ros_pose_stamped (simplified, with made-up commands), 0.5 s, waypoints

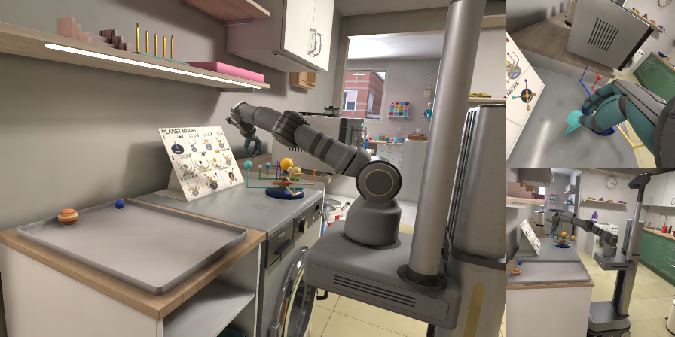R 587 -284 170, 31 -14 -94, -41 -91 0, 13, tips 12 26 104, 18 52 105, 4 52 105. Base. Camera -18 819 348, 46 -87 -18, -88 -48 5
pose: {position: {x: 0.5869, y: -0.2840, z: 0.1701}, orientation: {x: 0.963, y: -0.206, z: 0.167, w: 0.036}}
gripper: {position: 0.0135}
thumb: {thumb_x: 0.0123, thumb_y: 0.0261, thumb_z: 0.1042}
index: {index_x: 0.0180, index_y: 0.0523, index_z: 0.1054}
middle: {middle_x: 0.0037, middle_y: 0.0519, middle_z: 0.1048}
base: {forward: 0.0000, left: 0.0000, turn_left: 0.000}

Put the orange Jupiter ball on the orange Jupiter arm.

pose: {position: {x: 0.5868, y: -0.2843, z: 0.1699}, orientation: {x: 0.963, y: -0.206, z: 0.167, w: 0.035}}
gripper: {position: 0.0136}
thumb: {thumb_x: 0.0125, thumb_y: 0.0261, thumb_z: 0.1042}
index: {index_x: 0.0180, index_y: 0.0522, index_z: 0.1054}
middle: {middle_x: 0.0037, middle_y: 0.0520, middle_z: 0.1057}
base: {forward: 0.0067, left: 0.0725, turn_left: 0.000}
